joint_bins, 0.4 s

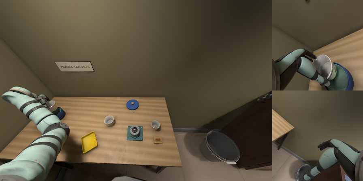R joints 46 126 -30 126 -94 56 -158, 424 -373 339, 0 0 -100, 100 0 0, 81, tips 13 -10 103, 18 89 104, 3 90 105. L joints 46 34 73 73 142 99 122, 431 713 126, -1 0 -100, -75 -66 1, 49, tips 13 4 105, 13 -79 106, 5 -38 53. Torso joints 205. Base. Camera 170 19 603, 72 17 -68, 20 -98 -4

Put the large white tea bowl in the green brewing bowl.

128 128 128 128 128 128 128 255 128 128 128 128 128 128 128 128 128 120 116 137 139 134 122 124 107 128 128 128 128 128 128 128 128 128 128 128 128 128
